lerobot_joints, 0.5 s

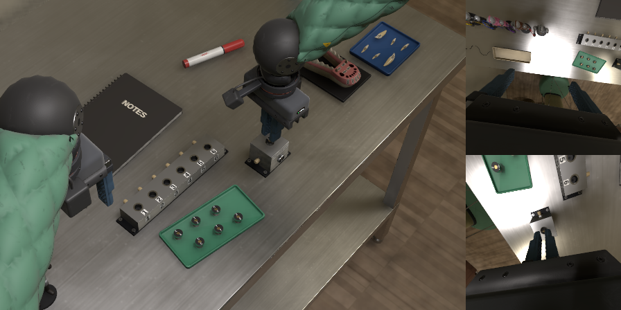R joints 139 23 -141 114 -52 54 149, 685 -89 84, 0 0 -100, 100 -2 0, 9. L joints 127 61 -101 111 115 -104 51, 645 345 306, 0 0 -100, 0 -100 0, 110. Torso joints 481. Camera 152 577 1147, 41 -44 -80, -70 -72 4
{"right_j1.pos": 138.7, "right_j2.pos": 22.5, "right_j3.pos": -141.4, "right_j4.pos": 113.9, "right_j5.pos": -52.4, "right_j6.pos": 53.7, "right_j7.pos": 149.1, "right_grip.pos": 8, "left_j1.pos": 127.2, "left_j2.pos": 60.8, "left_j3.pos": -100.6, "left_j4.pos": 110.9, "left_j5.pos": 114.5, "left_j6.pos": -103.9, "left_j7.pos": 51.4, "left_grip.pos": 100, "t1.pos": 480.8}

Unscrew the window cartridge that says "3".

{"right_j1.pos": 137.7, "right_j2.pos": 21.4, "right_j3.pos": -143.1, "right_j4.pos": 114.3, "right_j5.pos": -53.5, "right_j6.pos": 50.9, "right_j7.pos": 165.3, "right_grip.pos": 9, "left_j1.pos": 127.2, "left_j2.pos": 60.8, "left_j3.pos": -100.6, "left_j4.pos": 110.8, "left_j5.pos": 114.5, "left_j6.pos": -103.9, "left_j7.pos": 51.3, "left_grip.pos": 100, "t1.pos": 480.4}
